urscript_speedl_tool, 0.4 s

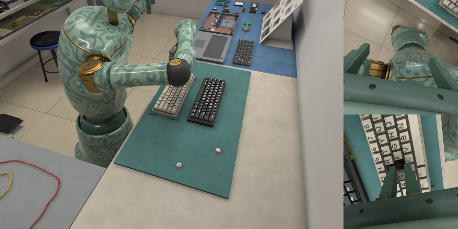R 38 641 895, -9 97 -24, -94 0 33, 15. L -96 404 1122, 0 100 0, -7 0 -100, 110. Base. Camera 697, 0 70 71, 100 0 0

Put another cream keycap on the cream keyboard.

speedl(in_tool([-0.002, 0.001, 0.009, 0.00, 0.00, 0.00]), a=5) # right
rq_move(230) # right
speedl(in_tool([0.000, 0.000, 0.000, 0.00, 0.00, 0.00]), a=5) # left
rq_move(0) # left
set_base([0.000, 0.000, 0.000])
